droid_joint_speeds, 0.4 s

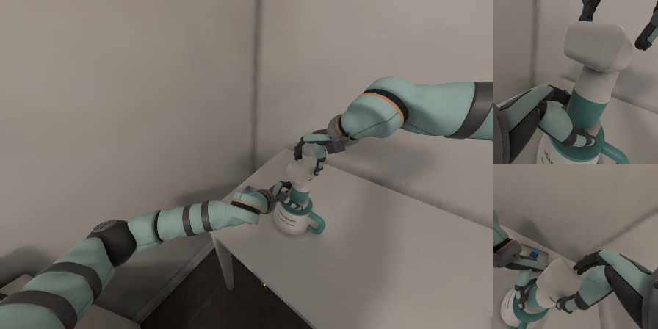R joints 128 76 -102 112 -103 58 -155, 544 -160 251, 0 0 -100, 90 43 0, 57, tips 12 6 105, 17 75 105, 4 75 106. L joints 73 26 -63 98 33 -50 133, 540 -156 120, 0 -87 -50, -100 0 0, 59, tips 12 -4 105, 18 -76 105, 3 -76 105. Torso joints 173. Base. Head 0 26. Camera 202 0 521, 78 0 -62, 0 -100 0

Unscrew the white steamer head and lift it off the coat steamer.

[0.30, -0.32, -0.18, 0.04, -0.67, 0.84, 1.40, 0.00, 0.002, -0.034, -0.002, 0.001, 0.030, -0.001, 0.000, 0.035, 0.000, 0.00, 0.00, 0.00, 0.00, 0.00, 0.00, 0.00, 0.45, 0.000, 0.000, 0.000, 0.000, 0.000, 0.000, 0.000, 0.000, 0.000, 0.000, 0.000, 0.000, 0.000, 0.00, 0.00]
